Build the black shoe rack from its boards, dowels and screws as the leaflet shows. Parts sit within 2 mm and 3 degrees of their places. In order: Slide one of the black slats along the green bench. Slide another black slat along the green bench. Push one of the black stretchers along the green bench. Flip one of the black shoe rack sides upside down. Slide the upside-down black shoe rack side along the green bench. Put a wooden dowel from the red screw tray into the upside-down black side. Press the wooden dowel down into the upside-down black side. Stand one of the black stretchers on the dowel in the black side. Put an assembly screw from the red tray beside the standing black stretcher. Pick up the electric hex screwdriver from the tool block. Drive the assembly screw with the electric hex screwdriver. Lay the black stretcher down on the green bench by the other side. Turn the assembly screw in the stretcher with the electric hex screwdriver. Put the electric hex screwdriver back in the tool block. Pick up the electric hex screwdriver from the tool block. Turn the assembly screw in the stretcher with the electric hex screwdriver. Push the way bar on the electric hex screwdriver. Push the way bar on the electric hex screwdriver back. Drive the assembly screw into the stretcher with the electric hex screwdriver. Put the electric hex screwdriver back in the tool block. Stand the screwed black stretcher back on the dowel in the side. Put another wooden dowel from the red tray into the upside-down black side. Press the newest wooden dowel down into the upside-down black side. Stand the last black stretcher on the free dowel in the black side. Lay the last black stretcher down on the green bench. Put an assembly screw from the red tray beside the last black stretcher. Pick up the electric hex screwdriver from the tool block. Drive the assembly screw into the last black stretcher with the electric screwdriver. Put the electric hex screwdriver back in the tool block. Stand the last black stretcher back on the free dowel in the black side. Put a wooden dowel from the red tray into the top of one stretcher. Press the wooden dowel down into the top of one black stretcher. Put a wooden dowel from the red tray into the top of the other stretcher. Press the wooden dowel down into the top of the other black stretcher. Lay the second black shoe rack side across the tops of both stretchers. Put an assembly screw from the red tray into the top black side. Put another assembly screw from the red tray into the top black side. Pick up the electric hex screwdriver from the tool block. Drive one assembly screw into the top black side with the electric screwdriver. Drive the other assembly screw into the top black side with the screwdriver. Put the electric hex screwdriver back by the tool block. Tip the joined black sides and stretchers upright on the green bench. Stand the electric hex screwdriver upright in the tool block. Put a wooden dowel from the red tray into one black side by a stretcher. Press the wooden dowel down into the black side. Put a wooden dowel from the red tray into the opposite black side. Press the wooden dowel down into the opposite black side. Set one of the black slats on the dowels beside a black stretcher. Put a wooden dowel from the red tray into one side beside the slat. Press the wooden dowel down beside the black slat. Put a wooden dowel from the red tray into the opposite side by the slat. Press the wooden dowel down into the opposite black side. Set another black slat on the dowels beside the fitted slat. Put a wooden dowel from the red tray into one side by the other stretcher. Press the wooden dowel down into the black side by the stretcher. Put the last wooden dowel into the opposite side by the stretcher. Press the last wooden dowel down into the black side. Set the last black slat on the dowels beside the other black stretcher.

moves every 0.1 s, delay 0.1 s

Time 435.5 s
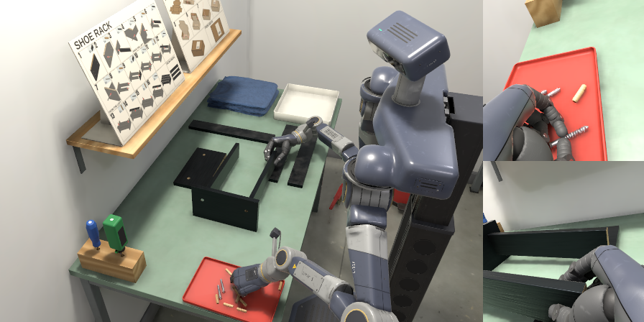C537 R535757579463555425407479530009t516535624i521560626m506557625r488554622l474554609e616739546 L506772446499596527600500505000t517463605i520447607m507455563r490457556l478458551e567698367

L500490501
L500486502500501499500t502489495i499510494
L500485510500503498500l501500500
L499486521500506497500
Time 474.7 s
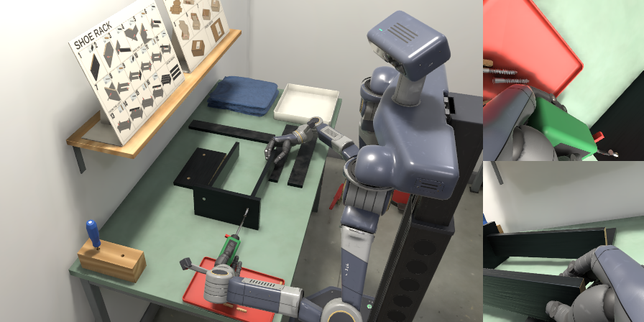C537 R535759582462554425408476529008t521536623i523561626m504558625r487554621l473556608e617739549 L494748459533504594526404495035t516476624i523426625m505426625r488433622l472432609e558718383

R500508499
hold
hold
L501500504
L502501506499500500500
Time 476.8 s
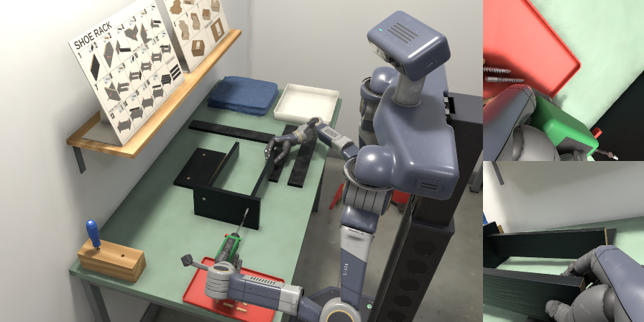C537 R535759582462554425408475529007t522537623i522562626m502557625r487554621l473556608e617739549 L494749461533506594527404496034t523476624i518426625m504429625r488433622l472432609e558719384

L499495500t498454477i500533488
L499497500
hold
hold
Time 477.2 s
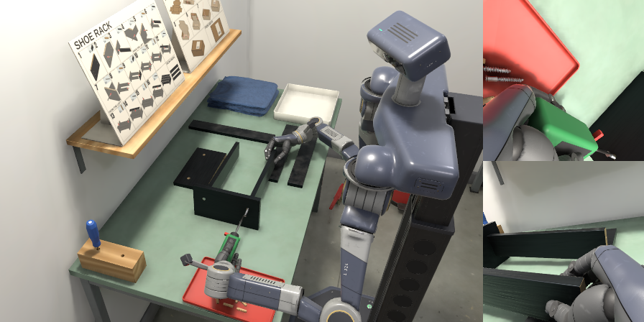C537 R535759582462554425408475529007t522537623i522562626m502557625r487554621l473556608e617739549 L494748461532506594527404497035t517476624i522426625m505426625r488433622l472432609e558718383

hold
L502500501
L503502501
L503501501
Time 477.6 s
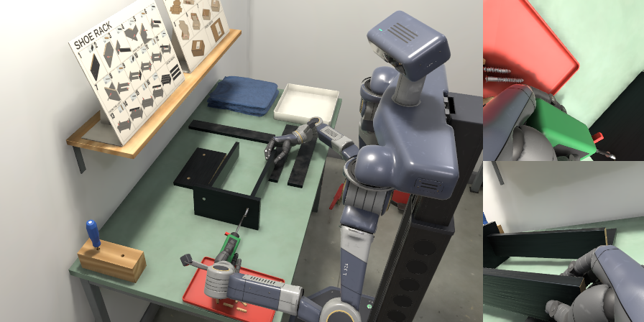C537 R535759582462554425408475529007t522537623i522561626m502557625r487554621l473556608e617739549 L494748461532506594527404496035t514476624i522426625m506425626r488433622l472432609e558718383

Lt507455478
hold
hold
L500500502
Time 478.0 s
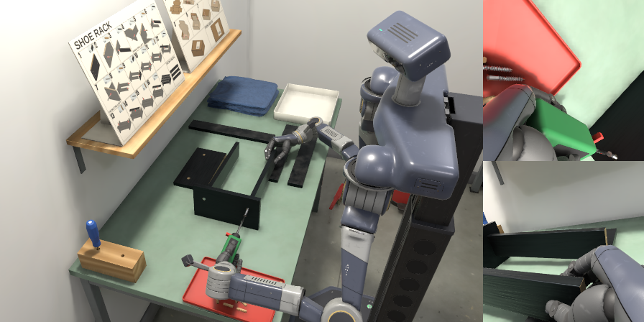C537 R535759582462554425408475529007t522537623i522562626m502557625r487554621l473556608e617739549 L494748461532506594527404496035t514476624i522426625m506425626r488433622l472432609e559719383

L500501503
hold
Lt508454478
hold
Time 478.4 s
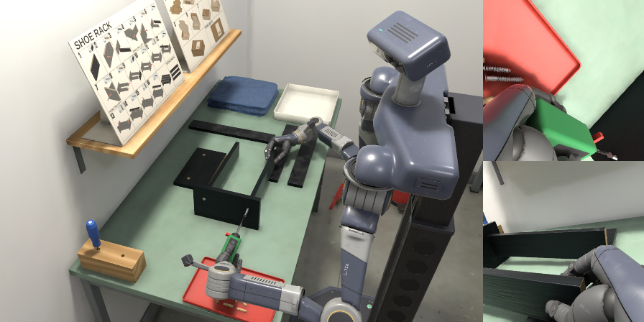C537 R535759582462554425408475529007t522537623i522561626m502557625r487554621l473556608e617739549 L494749461532505594527404496035t515476624i522426625m506425626r488433622l472432609e559719384

hold
L501499501
L501498501
hold
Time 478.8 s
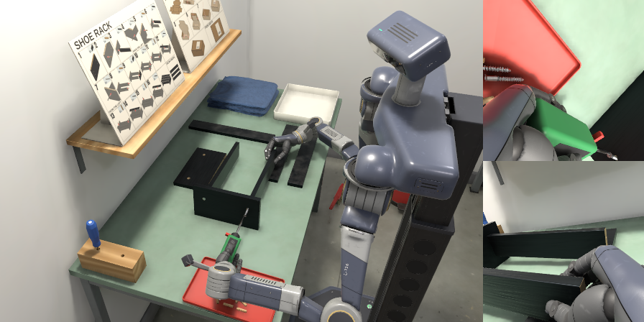C537 R535759582462554425408475529007t522537623i522561626m502557625r487554621l473556608e617739549 L494749461532506594527404496035t516476624i522426625m506426626r488433622l472432609e559719384

L501499502
L502499503
L502499504
L501500505
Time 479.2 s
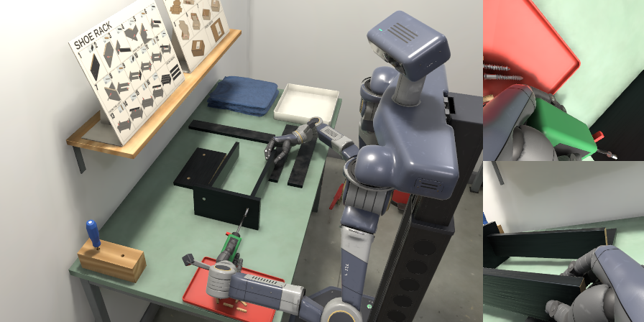C537 R535759582462554425408475529007t522537623i522561626m502557625r487554621l473556608e617739549 L495749462532506594527404497035t516476624i522426625m506426626r488433622l472432609e559719384

L502500506
L503499507
L503499508
L503500508
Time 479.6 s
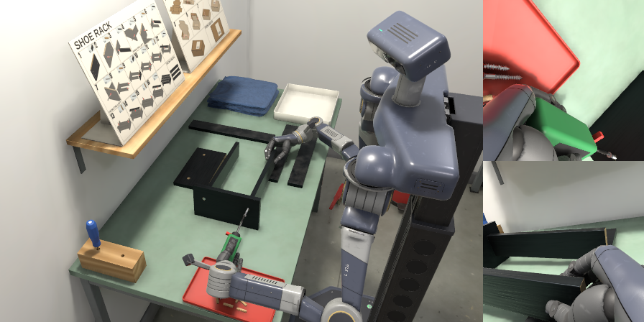C537 R535759582462554425408475529007t522537623i522561626m502557625r487555621l473556608e617739549 L495749462532505595527404497035t516476624i522426625m506426625r488433622l472432609e559719384

L504499509
R500508499499500497500
R499508499498500496500 L504499509
R499508498498500496500 L504499509
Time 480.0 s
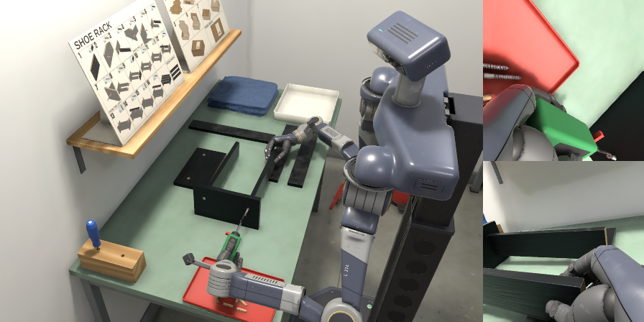C537 R535759583463554425407476529007t522537623i522561626m502558625r487555622l473556608e617739550 L495749463532506595527404497035t517476624i522426625m506426625r488433622l472432609e559719384

R499508497499500496500
R499508497499500495500 L504499509
R499508497498500495500 L505499509
R499509497498500495500 L505499509
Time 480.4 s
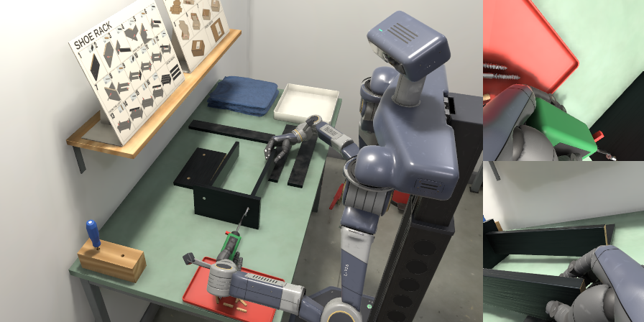C537 R535759583465555424406480529008t521537623i522561626m502558625r487555622l473556608e617738551 L495749463531506595527404497035t517476624i522426625m506426625r488433622l472432609e559720384

R499509497498500495500 L505499510
hold
hold
L504499505
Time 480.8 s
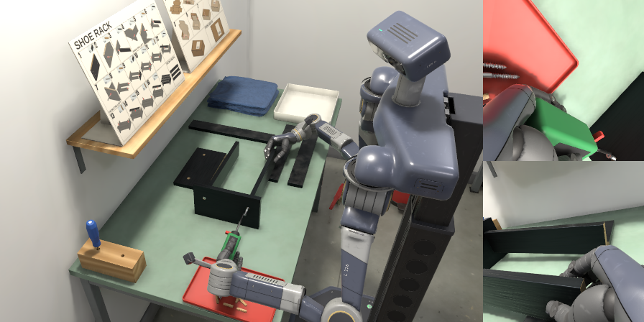C537 R535758583466555423406483530008t521537623i522561626m502558625r487555622l473556608e617738552 L495749463531506595527404497035t517476624i522426625m506426625r488433622l472432609e559720384

L503499502
L502499502
L501499502500501500500
hold
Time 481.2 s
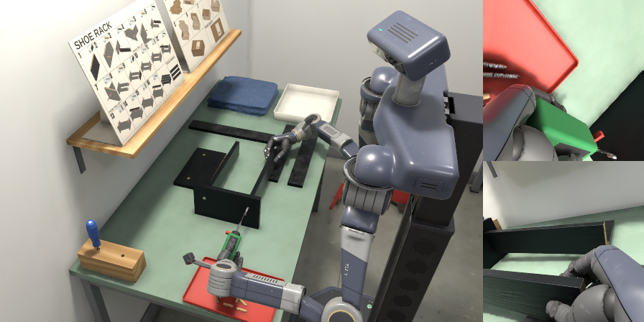C537 R535759583466555423406483530008t521537623i522561626m502558625r487555622l473556608e617738551 L495749463532505595527404496035t517476624i522426625m506426625r488433622l472432609e559720384

hold
L501499500
L500499498
L501499497
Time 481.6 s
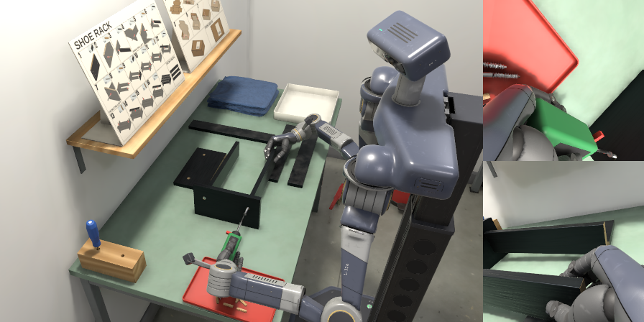C537 R535759583466554423406483530008t521537623i522561626m502558625r487555622l473556608e617738551 L495749463532505595526404496035t517476624i522426625m506426625r488433622l472432609e559720384

hold
hold
hold
L501499501
L501499502
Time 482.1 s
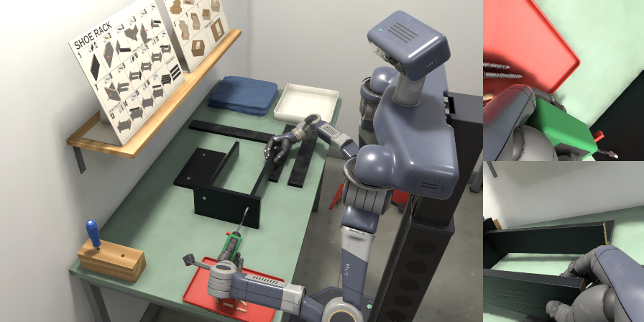C537 R535759583466554423406483530008t521537623i522561626m502558625r487555622l473556608e617738551 L495749462532505594526404496035t517476624i522426625m506426625r488433622l472432609e560720384

hold
L501499502
hold
hold
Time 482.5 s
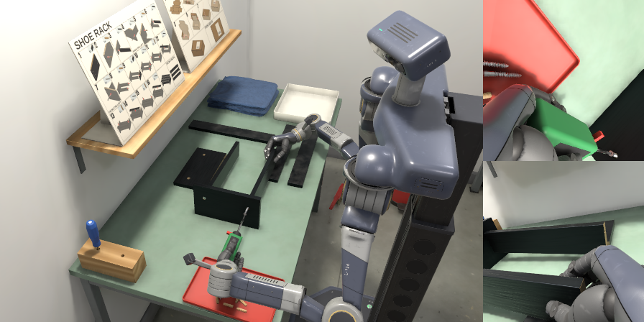C537 R535759583466554423406483530008t521537623i522561626m502558625r487555622l473556608e617738551 L495748463532505594526404496035t517476624i522426625m506426625r488433622l472432609e560720384

hold
hold
L499499501
Le497497498
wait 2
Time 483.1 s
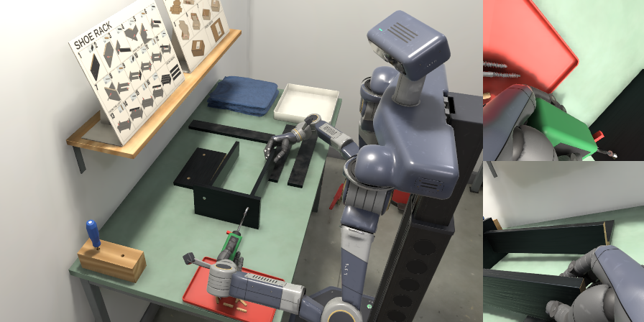C537 R535759583466554423406483529008t521537623i522561626m502558625r487555622l473556608e617738551 L495748463532505594526404496035t517476624i522426625m506426625r488433622l472432609e559719384

hold
hold
L500500500
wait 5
L499499501
hold
hold
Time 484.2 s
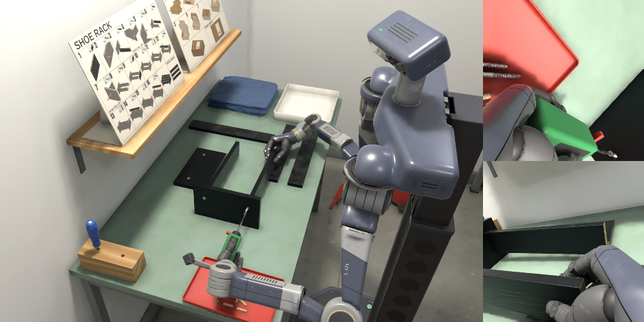C537 R535759583466554423406483530008t521537623i522561626m502558625r487555622l473556608e617738551 L495749463533505594526404496035t517476624i522426625m506426625r488433622l472432609e559719384

hold
L499499498
L499499496
hold
hold
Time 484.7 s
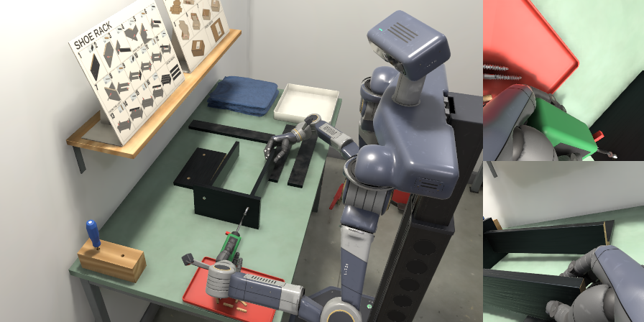C537 R535759583466554423406483530008t521537623i522561626m502558625r487555622l473556608e617738551 L494748462532505594526404496035t517476624i522426625m506426625r488433622l472432609e559719384

hold
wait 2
L501499502
hold
hold
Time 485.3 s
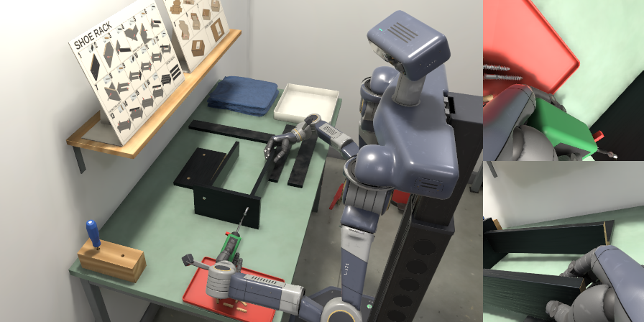C537 R535759583466554423406483530008t521537623i522561626m502558625r487555622l473556608e617738551 L494748462532505594526404496035t517476624i522426625m506426625r488433622l472432609e559719384

hold
L500500501
L500500502
L501499502
L501499502
L501500502t507454478m499520493
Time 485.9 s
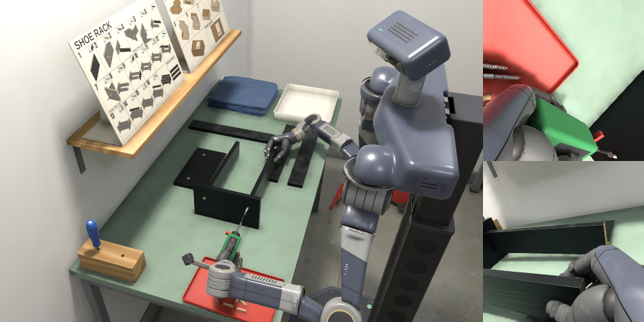C537 R535759583466554423406483530008t521537623i522561626m502558625r487555622l473556608e617738551 L495748463532505594526404496035t517476624i522426625m506426625r488433622l472432609e559719384

L501500503
hold
L501499503
hold
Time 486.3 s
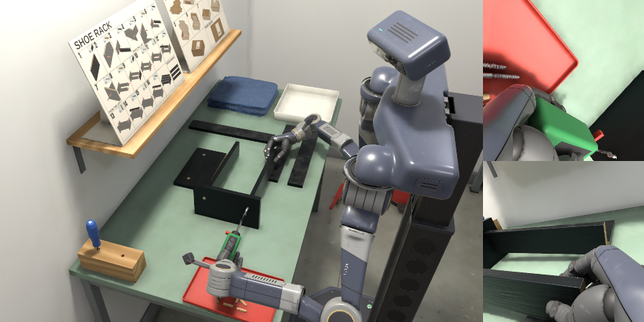C537 R535759583466554423406483530008t521537623i522561626m502558625r487555622l473556608e617738551 L495749463532505595526404496035t519476624i522426625m505427625r488433622l472432609e559719384

hold
L504498504
L505497505
L505497506t503454478
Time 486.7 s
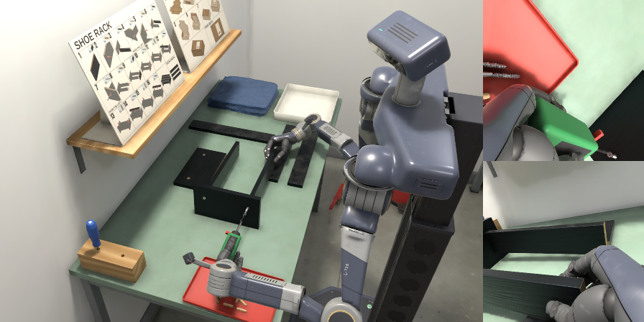C537 R535758583466555423406483530008t521537623i522561626m502558625r487555622l473556608e617738551 L495748463532505595527404496035t519476624i522426625m505427625r488433622l472432609e559719384

hold
L503499507
L503499507
L503499506
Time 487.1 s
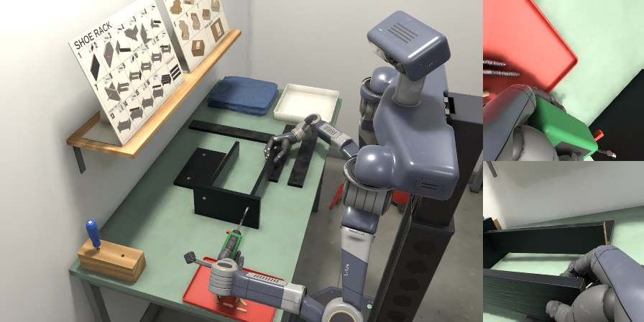C537 R535759583466555423406483530008t521537623i522561626m502558625r487555622l473556608e617738551 L495748464532505595527404496035t519476624i522426625m505427625r488433622l472432609e560719384

L503499506
hold
L503499506t500454478
hold
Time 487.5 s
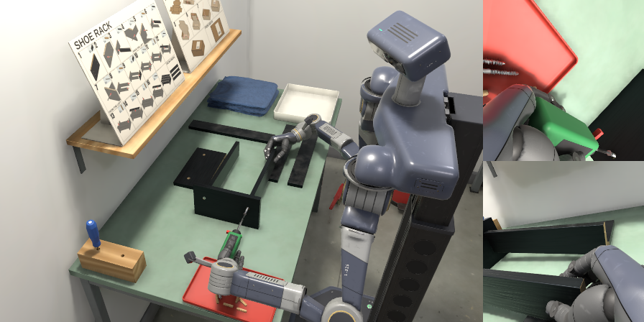C537 R535758583466555423406483530008t521537623i522561626m502558625r487555622l473556608e617738551 L496748464532505595526404497035t521477624i521426625m505428625r488433622l472432609e560720384

hold
L502499503
L501498500t498454478m501517493
L500498499
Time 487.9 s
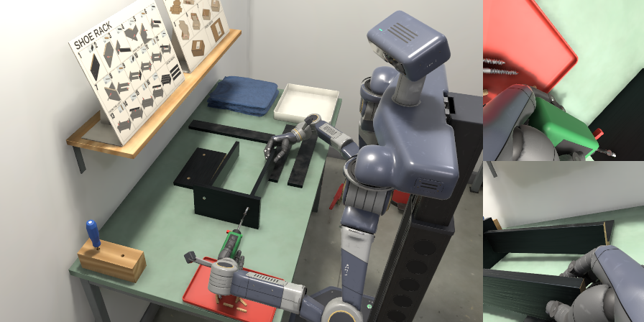C537 R535759583466555423406483530008t521537623i522561626m502558625r487555622l473556608e617738551 L496748464532505595526403496035t521477624i521426625m505428625r488433622l472432609e560720384

hold
hold
hold
L501499502
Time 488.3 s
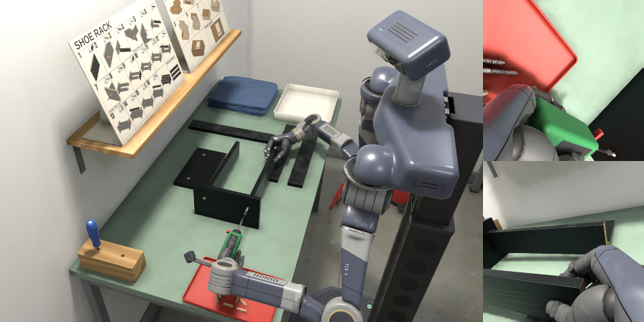C537 R535759583466554423406483529008t521537623i522561626m502558625r487555622l473556608e617738551 L496748464532505595526403497035t520476624i522426625m506427625r488433622l472432609e559719384

L501500504
L502500506t498454478
L503500508500502501500
L503499509
hold
